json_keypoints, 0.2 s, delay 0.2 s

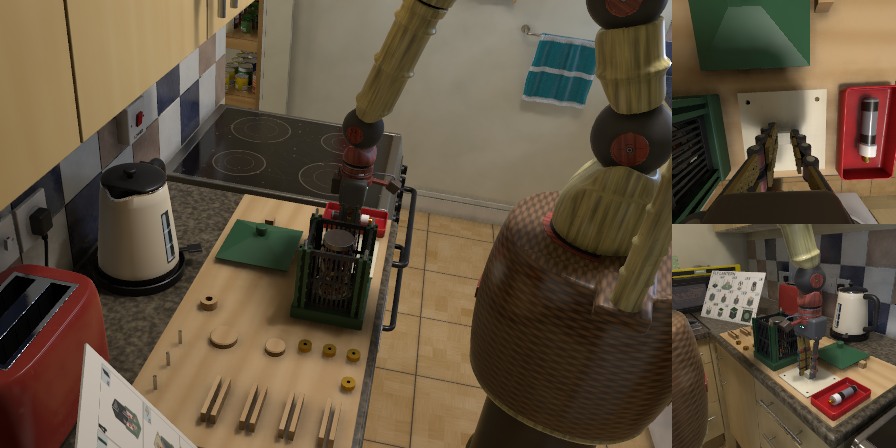R 502 -16 951, 0 0 -100, 26 -97 0, 21. Camera 115 1074 1738, 30 -79 -54, -90 -42 11
{"arm": {"points": [501.4, -16.0, 1071.4, 496.6, 3.5, 951.4, 507.2, -36.2, 951.5]}}

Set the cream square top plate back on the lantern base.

{"arm": {"points": [501.9, -15.7, 1108.8, 498.6, -1.5, 988.8, 506.4, -30.4, 988.8]}}
